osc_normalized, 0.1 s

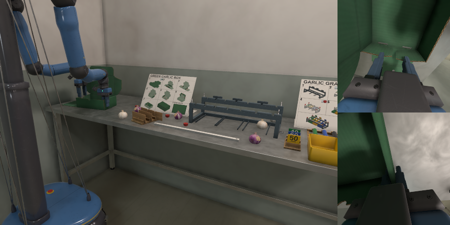R 447 -88 35, 1 -6 -100, 15 -99 7, 14. L 463 167 82, 2 0 -100, -99 -14 -2, 49. Base. Camera -747 -1230 435, 85 45 -27, 47 -88 1

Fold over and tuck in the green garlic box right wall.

[0.000, 0.000, 0.000, 0.000, 0.000, 0.000, 1.00, 0.000, 0.000, 0.000, 0.000, 0.000, 0.000, -0.06, 0.000, 0.000, 0.000]
